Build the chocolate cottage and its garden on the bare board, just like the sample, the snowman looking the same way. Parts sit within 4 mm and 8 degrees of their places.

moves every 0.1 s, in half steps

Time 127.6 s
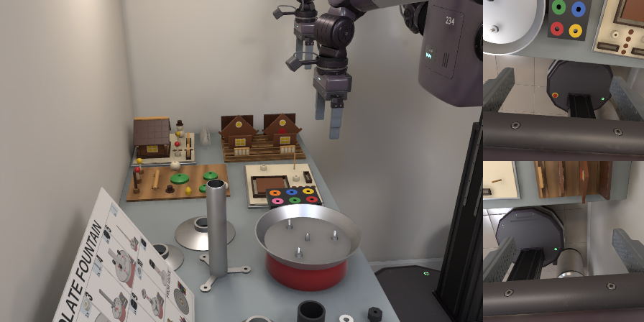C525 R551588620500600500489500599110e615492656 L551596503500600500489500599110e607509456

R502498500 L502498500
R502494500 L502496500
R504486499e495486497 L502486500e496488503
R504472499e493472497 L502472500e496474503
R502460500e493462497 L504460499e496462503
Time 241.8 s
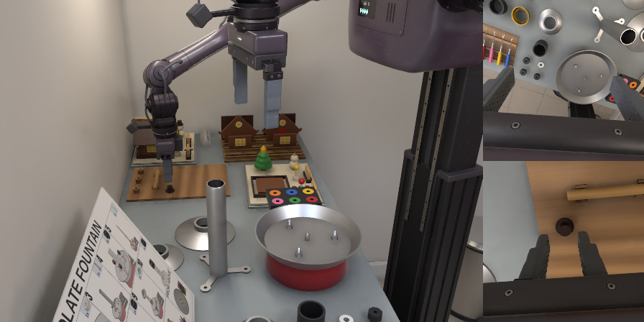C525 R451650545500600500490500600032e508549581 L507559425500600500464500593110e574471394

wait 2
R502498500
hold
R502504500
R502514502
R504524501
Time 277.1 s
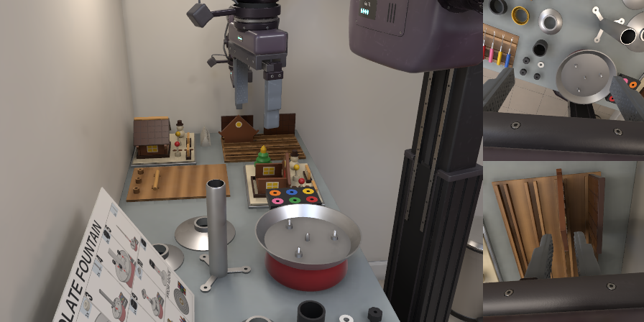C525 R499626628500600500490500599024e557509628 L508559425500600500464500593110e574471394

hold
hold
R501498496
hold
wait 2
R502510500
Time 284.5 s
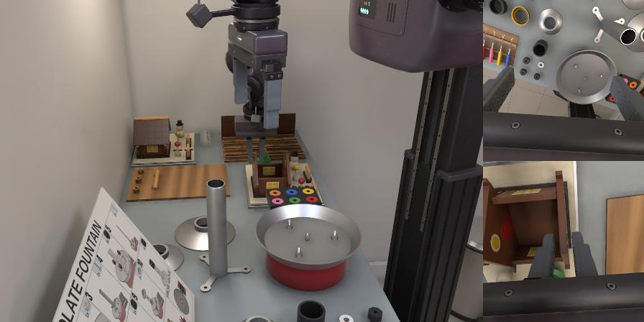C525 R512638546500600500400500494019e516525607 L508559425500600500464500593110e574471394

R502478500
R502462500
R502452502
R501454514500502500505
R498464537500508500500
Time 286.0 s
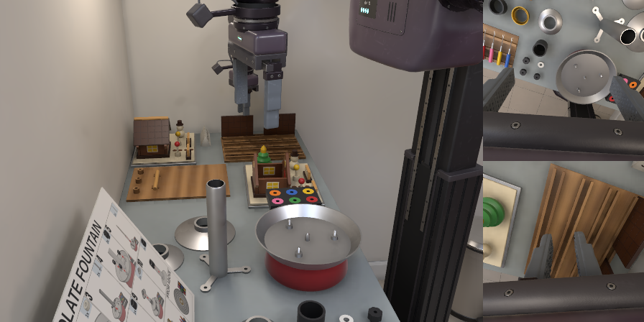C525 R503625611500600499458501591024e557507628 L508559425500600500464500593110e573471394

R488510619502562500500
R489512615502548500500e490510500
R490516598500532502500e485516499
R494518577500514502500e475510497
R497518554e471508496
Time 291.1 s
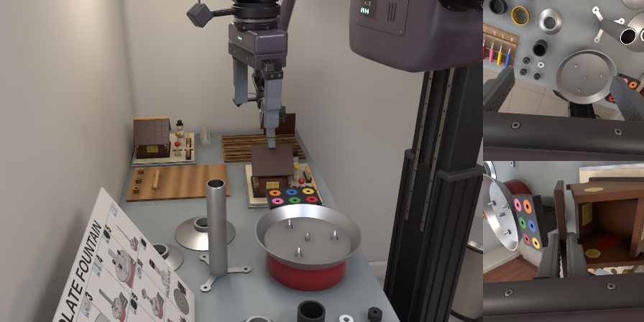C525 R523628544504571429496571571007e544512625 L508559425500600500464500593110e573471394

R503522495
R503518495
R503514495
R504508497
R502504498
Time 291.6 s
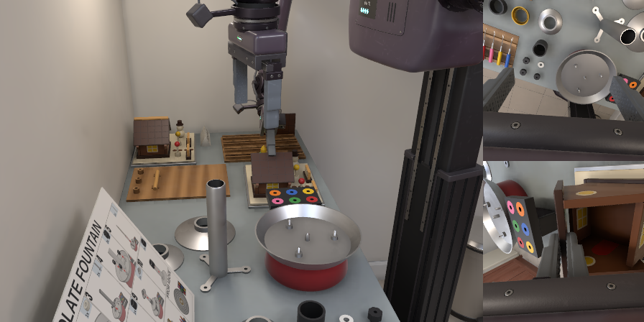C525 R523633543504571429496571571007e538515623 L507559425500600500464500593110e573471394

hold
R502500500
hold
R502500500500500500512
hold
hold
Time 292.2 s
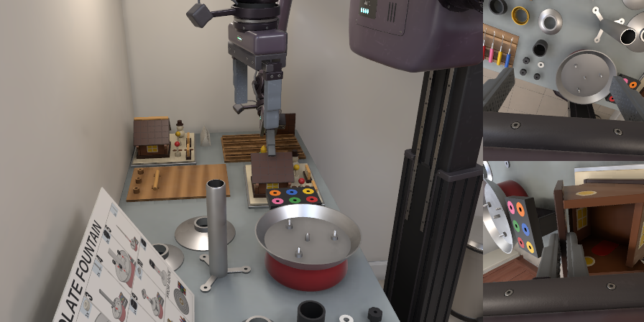C525 R523633543504570429496571570014e538515623 L508559425500600500464500593110e573471394

hold
R502498500
R502490508
R502480520500500502505
R506472540502492502500e533474512 Le496502501
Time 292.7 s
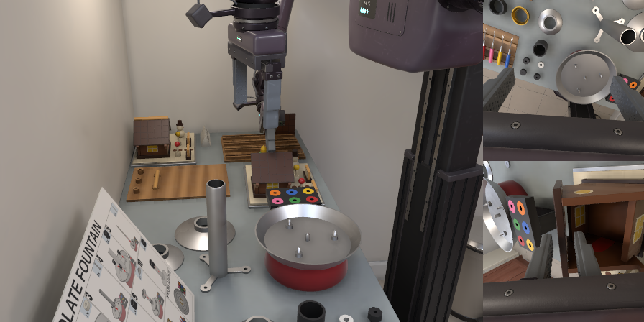C525 R522631546504571429496571570024e541514624 L507559425500600500464500593110e573471394

R512472557506480501500
R519482572513450501500
R520490578518422507500
R521492583520410510500
R520494586521406512500
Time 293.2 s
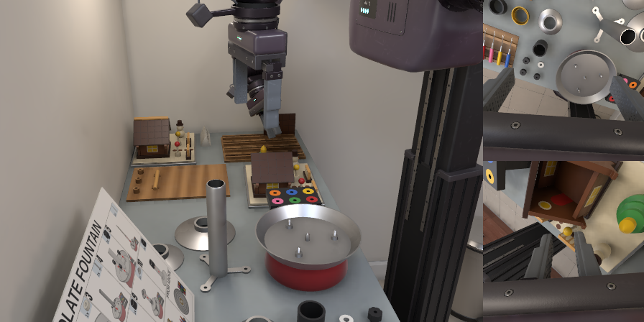C525 R527627568536581453449559563024e543510625 L507559425500600500464500593110e573471394

R520496588517404515500
R519496590514402520500
R517496590511402522500
R512498589509404523500
R508498588503404524500
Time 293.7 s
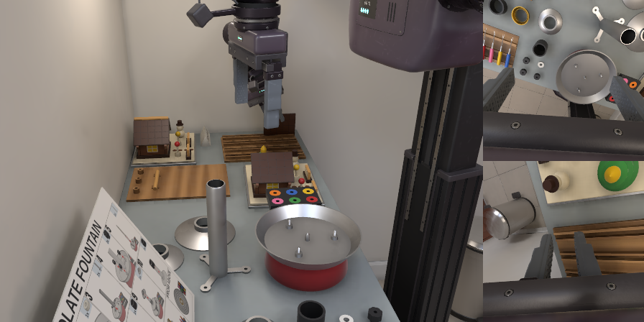C525 R530626593539592500408539499024e542509625 L508559425500600500464500593110e573471393

R508498586499404523500e550476514
R507500582495404524500
R506500576490406522500
R508500576487408517500
R507500572483408516500
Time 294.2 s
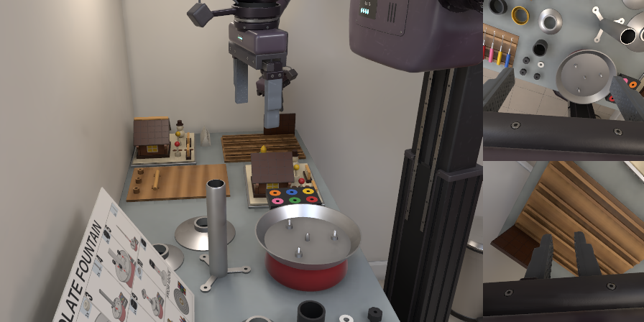C525 R531626615513598514439519423024e558498627 L508559425500600500464500593110e573471394

R507502572480406512500e552454493
R507502572480406510500
R510504576479416506500
R512508579482432504500
R514512575490460502500
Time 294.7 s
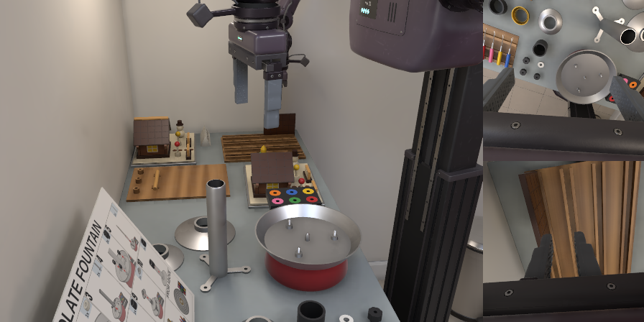C525 R533628636500600500508500400024e564490625 L508559425500600500464500593110e573471394

R513516565
R511518543500498500500
R506516521
R504508507
hold
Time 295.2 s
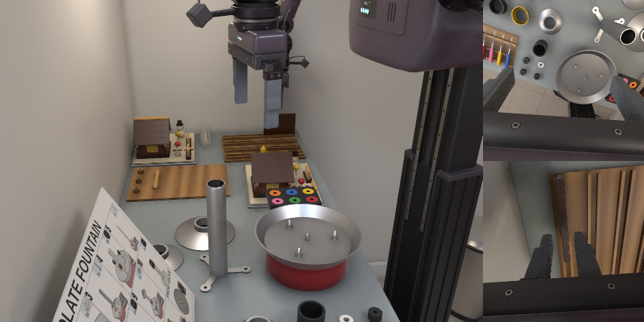C525 R534632645500600500510500401024e560493626 L508559425500600500464500593110e573472393

hold
hold
R506510499
R508522498e493518504
R508530498
R505534497
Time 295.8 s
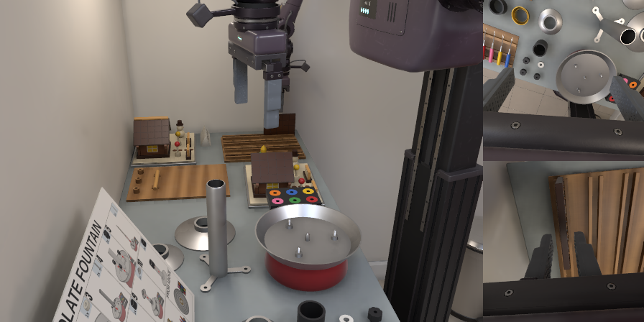C525 R535637645500600500510500401024e559497627 L508559425500600500464500593110e573471394

R506530499
R502520498500500502483
R502510500
R504502499
hold
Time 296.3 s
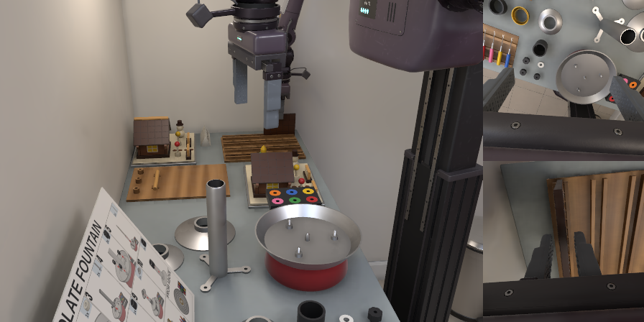C525 R536642645500600500510500401024e555500627 L507559425500600500464500593110e573471393

hold
hold
R502498500500500500497
Re511504502
Re521508504
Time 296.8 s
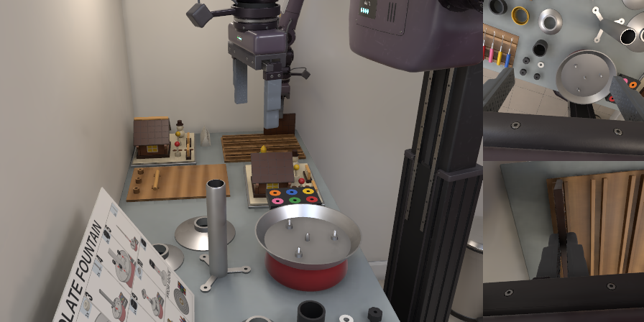C525 R536642645500600500510500401007e556501627 L507559425500600500464500593110e573471394

Re523508503
Re523512503
Re525512503
R504492499
R504480499
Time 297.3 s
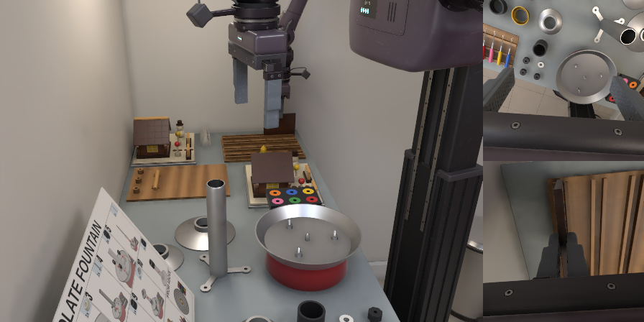C525 R536641645500600500510500401007e563502628 L508559425500600500464500593110e573471394

R502466489502500500500
R497454468504500499500
R494450442508500500500
R488452413519502502500e533476493
R485458391525502503500
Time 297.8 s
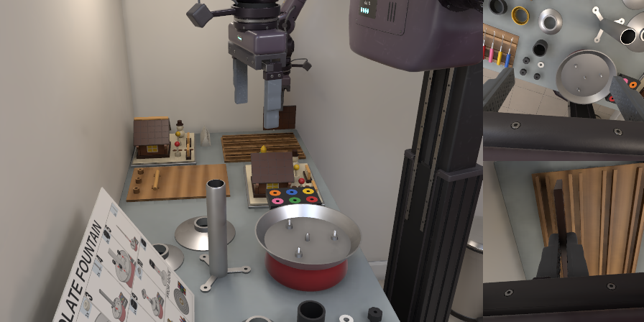C525 R534630633500600508510508401007e571494626 L508559425500600500464500593110e573471393

R483464381527502503500
R485472380529502500500
R484476383527502501500e422556510
R484480395523502503500
R490486431517502503500
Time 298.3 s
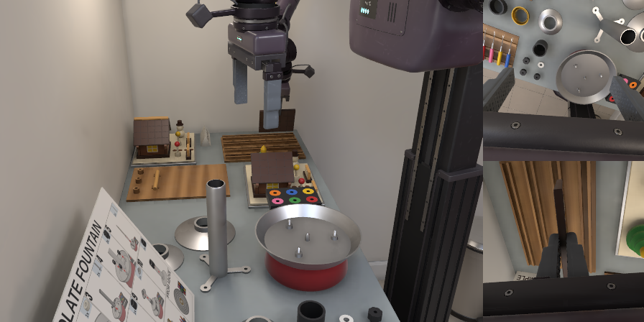C525 R530623601498595532508532406007e556503627 L507559425500600500464500593110e573471394

R497492464510502500500
R501496477506502501500
R501496477504500501500
R501496477506500501500
R499496476
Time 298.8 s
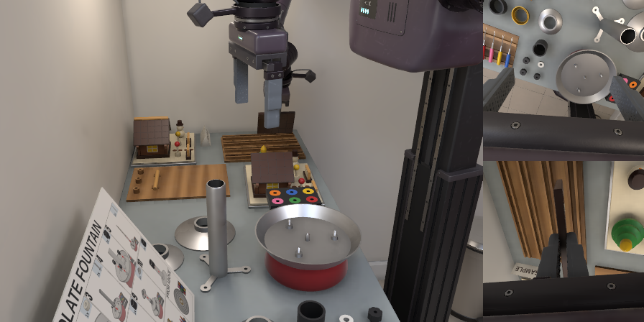C525 R529621593497592539507539408007e541511624 L508558425500600500464500593110e573471394

R497496474506500499500
R499496476506500499500
R502498469e442524469
R504498471504502501500e426510460
R496494472508502500500e401496437
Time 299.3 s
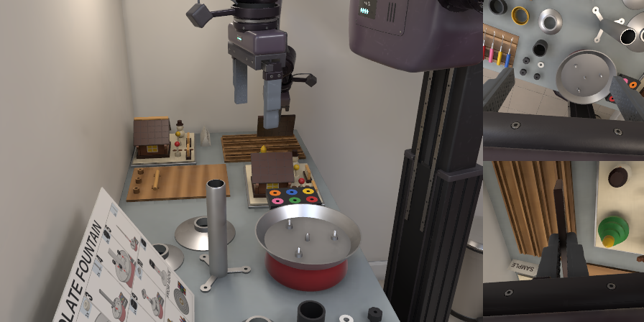C525 R528621586497591542507542410007e526517617 L507559425500600500464500593110e573471394

R492492461512500500500e374494397
R491492449515500501500e368494366
R493492444515502501500e391492359
R494494440515502501500e417496356
R494498422515502501500e434502342
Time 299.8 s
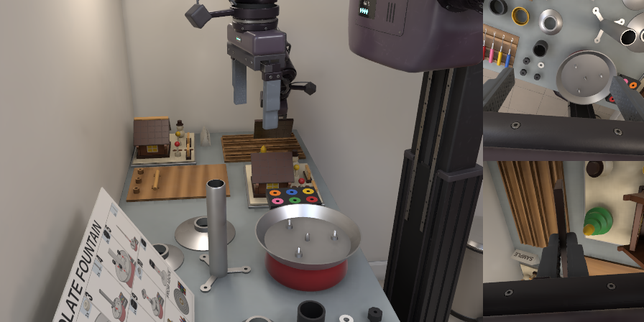C525 R525620572497584554505554416007e497516582 L507559425500600500464500593110e573471394

R490502404515502501500e454504330
R490510404510500500500e476498348
R493520418e493492379
R495524448e501498426
R498524480
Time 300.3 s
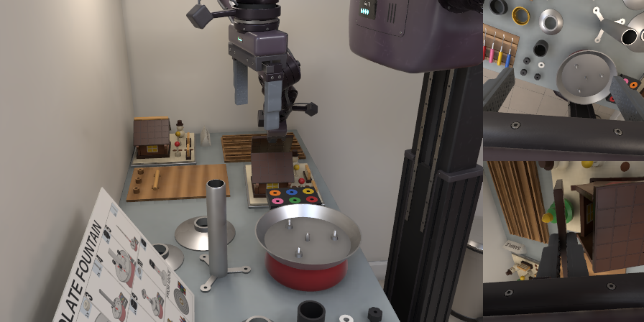C525 R523623550497580560504560420007e491516546 L508559424500600500464500593110e574471394

R500516498
hold
hold
hold
R500510502
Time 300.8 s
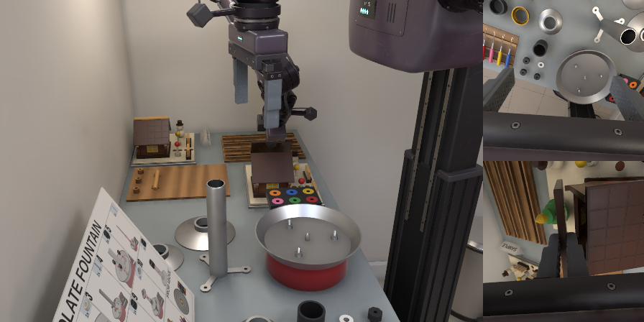C525 R522626550497580560505560420007e491517546 L508559425500600500464500593110e574471394

R499520506
R500520508
R502518508
R501514506498500502500
R501510504
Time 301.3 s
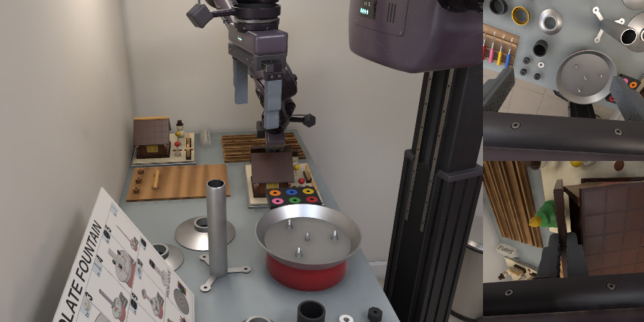C525 R522631551497580559504560420007e492521546 L508559425500600500464500593110e574471393

hold
hold
hold
R502502500500500500506
hold
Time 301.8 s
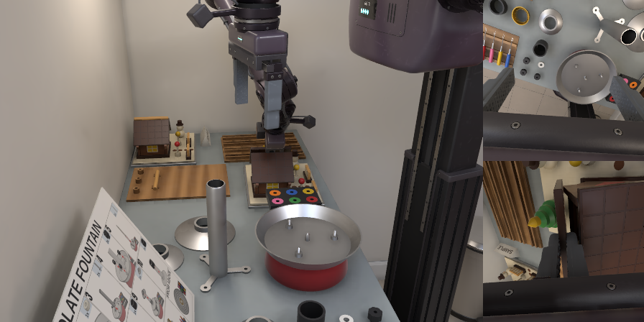C525 R522631552496580560504560420007e492521545 L508559425500600500464500593110e574471393

hold
hold
R502498500
R501492496
R502486491
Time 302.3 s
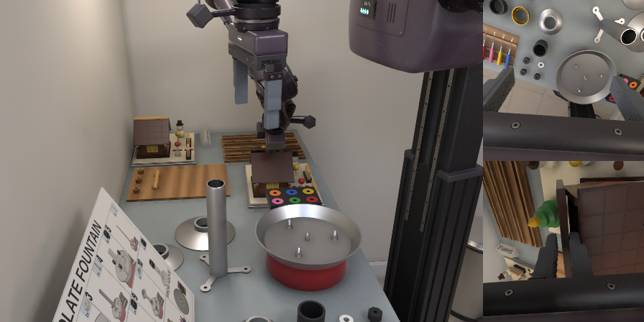C525 R522631551496580560504560420013e492521545 L508559425500600500464500593110e574471394

R502480489
R501478487
R495476485
R483476485498504500510e497464496
R454482493490522500500e494450540
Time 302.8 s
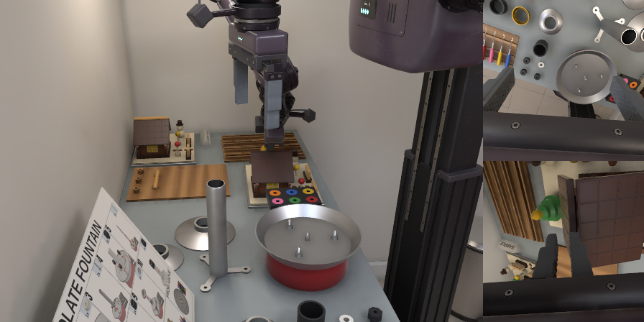C525 R520625547497581559503559419013e491516544 L508559424500600500464500593110e574471394

R423492504482542502500
R400506513476560503500
R387516517471570508500e517494631
R381522519470572512500e528524625
R382526522473574516500e533536597
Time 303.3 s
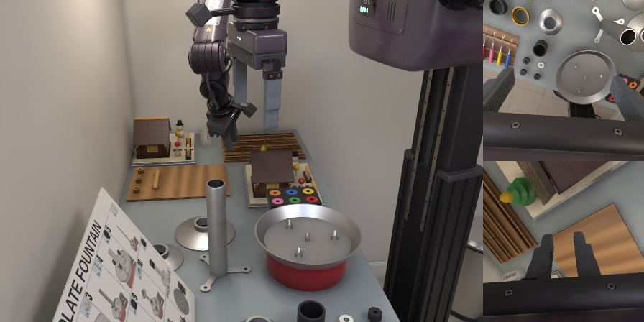C525 R492627549519592534454539420023e494511575 L507559425500600500464500593110e574471393

R384530522476574521500e526542568
R380530523479574525500e519536541
R381536525483574528500
R381538525488574529500
R388544523491564526500
